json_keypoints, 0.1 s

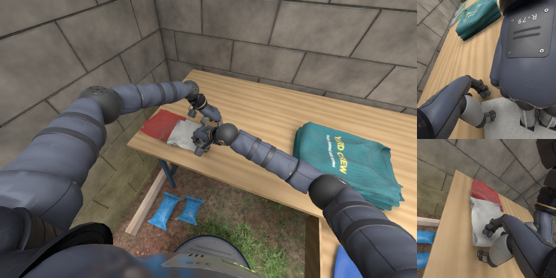R 516 133 818, 6 8 -99, 60 79 10, 36, tips 15 21 125, 23 72 125, 7 72 125, -10 40 66, -22 39 60. L 624 114 817, -2 12 -99, -19 98 12, 36, tips 15 -21 124, 24 -73 125, 7 -73 125, -10 -40 66, -21 -39 60. Base. Head 12 52. Camera 123 15 1391, 60 13 -79, 21 -98 0
{"right": {"points": [508.2, 122.7, 937.1, 499.0, 110.4, 814.9, 532.7, 154.9, 820.7], "thumb": [14.9, 21.2, 124.6], "index": [23.4, 72.1, 125.0], "middle": [6.6, 72.5, 125.4], "ring": [-10.1, 40.4, 66.1], "little": [-21.7, 39.3, 60.0]}, "left": {"points": [626.3, 100.6, 936.6, 618.9, 141.9, 820.7, 629.4, 87.0, 814.1], "thumb": [15.1, -21.4, 124.2], "index": [23.8, -72.6, 125.2], "middle": [6.5, -72.6, 125.0], "ring": [-9.6, -40.4, 65.9], "little": [-21.4, -39.1, 59.5]}, "base": [0.0, 0.0, 0.000], "head": [0.210, 0.907]}

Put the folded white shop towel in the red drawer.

{"right": {"points": [508.4, 122.7, 935.6, 500.3, 111.9, 813.5, 531.9, 153.6, 819.1], "thumb": [14.8, 25.7, 124.6], "index": [23.4, 70.1, 125.0], "middle": [6.6, 70.0, 125.4], "ring": [-10.2, 40.4, 65.8], "little": [-21.5, 39.2, 59.3]}, "left": {"points": [626.5, 100.9, 935.4, 619.2, 141.3, 819.5, 629.2, 88.5, 813.0], "thumb": [15.2, -23.8, 124.2], "index": [23.7, -70.5, 125.2], "middle": [6.5, -70.2, 125.0], "ring": [-9.6, -40.5, 65.6], "little": [-20.9, -38.9, 59.2]}, "head": [0.212, 0.906]}
